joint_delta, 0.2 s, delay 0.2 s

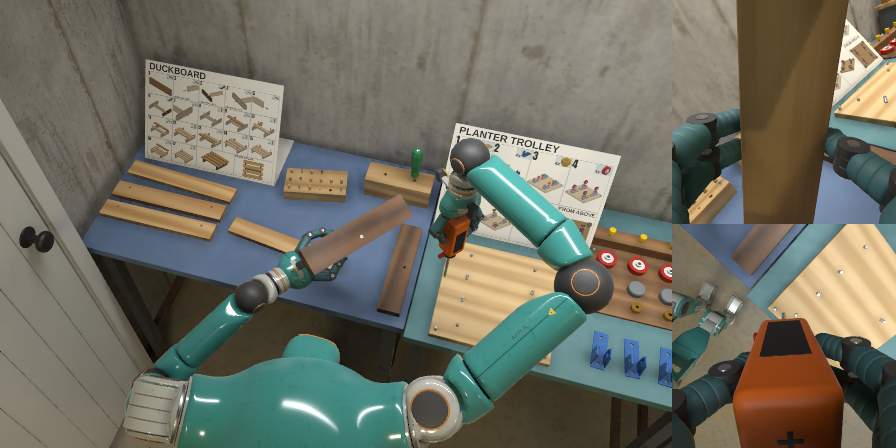R joints 119 81 -90 99 117 -98 99, 419 -298 365, -2 -1 -100, 54 -84 -1, 35, tips 0 -25 144, 12 27 147, -12 28 146. L joints 27 25 -32 119 -152 33 -111, 476 -41 212, 65 -76 -7, -69 -54 -47, 49, tips 0 33 145, 12 -33 146, -12 -33 146. Torso joints 488. Base. Camera -375 -91 1483, 59 3 -81, 4 -100 -1

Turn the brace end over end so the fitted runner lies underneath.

R500499500500501499500485t500535483i500469488m500468488 L492408520462409532231485t500462484i500532489m500532489
